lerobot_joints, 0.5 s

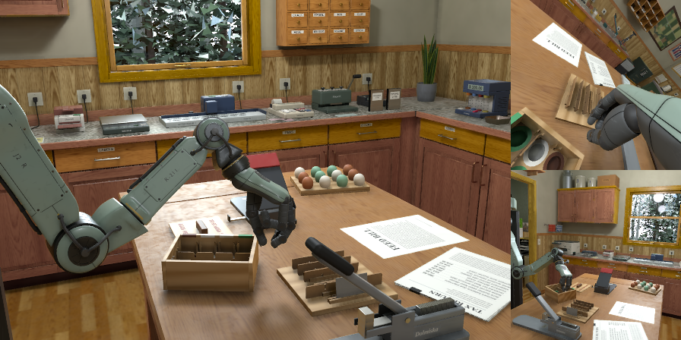R joints -59 16 110 -26 -98 22, 427 418 122, 5 -14 -99, 91 40 -1, 8, tips 19 43 149, 31 69 150, 8 69 150, -13 48 79. Torso joints 708. Base. Camera 865 -515 574, -43 86 -27, 90 44 -2
{"j1.pos": -58.8, "j2.pos": 16.0, "j3.pos": 110.3, "j4.pos": -26.0, "j5.pos": -97.6, "j6.pos": 22.0, "grip.pos": 7, "thumb_x.pos": 19.4, "thumb_y.pos": 42.6, "thumb_z.pos": 148.9, "index_x.pos": 31.3, "index_y.pos": 69.4, "index_z.pos": 150.5, "middle_x.pos": 8.0, "middle_y.pos": 69.4, "middle_z.pos": 150.1, "ring_x.pos": -13.3, "ring_y.pos": 48.5, "ring_z.pos": 79.3, "t1.pos": 707.7, "forward.pos": 0.0, "left.pos": 0.0, "turn_left.pos": 0.0}

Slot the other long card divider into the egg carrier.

{"j1.pos": -55.9, "j2.pos": 24.4, "j3.pos": 96.3, "j4.pos": -35.6, "j5.pos": -103.9, "j6.pos": 49.2, "grip.pos": 7, "thumb_x.pos": 19.4, "thumb_y.pos": 42.4, "thumb_z.pos": 148.9, "index_x.pos": 31.3, "index_y.pos": 69.5, "index_z.pos": 150.5, "middle_x.pos": 8.0, "middle_y.pos": 68.9, "middle_z.pos": 150.1, "ring_x.pos": -13.3, "ring_y.pos": 48.5, "ring_z.pos": 79.4, "t1.pos": 707.7, "forward.pos": 0.1, "left.pos": 0.0, "turn_left.pos": 0.0}
